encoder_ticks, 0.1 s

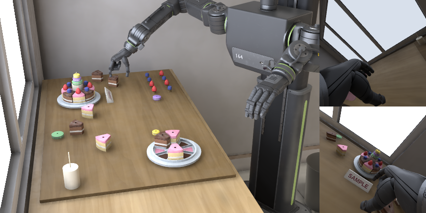R joints 74 112 -94 119 54 -36 63, 373 -519 100, 14 12 -98, 84 -54 6, 39, tips 13 4 104, 13 74 105, 5 36 62, -8 34 55, -18 33 50. L joints 94 80 -83 121 51 -59 55, 543 330 272, 37 2 -93, -93 -5 -37, 60, tips 13 -3 105, 17 -76 105, 4 -75 105, -10 -76 102, -23 -77 91. Torso joints 683. Base. Camera 1438 951 803, -60 -68 -43, -74 67 -1
2885,3326,977,3407,2664,1636,2769,39,13,4,104,13,74,105,5,36,62,-8,34,55,-18,33,50,3119,2953,1098,3428,2627,1380,2677,60,13,-3,105,17,-76,105,4,-75,105,-10,-76,102,-23,-77,91,683,0,0,2048

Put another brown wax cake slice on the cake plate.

2863,3346,993,3310,2766,1637,2715,39,13,4,104,13,75,105,5,37,62,-8,34,55,-18,33,50,3120,2952,1099,3428,2628,1379,2676,60,13,-3,105,17,-76,105,4,-75,105,-10,-76,102,-23,-77,91,683,0,0,2048
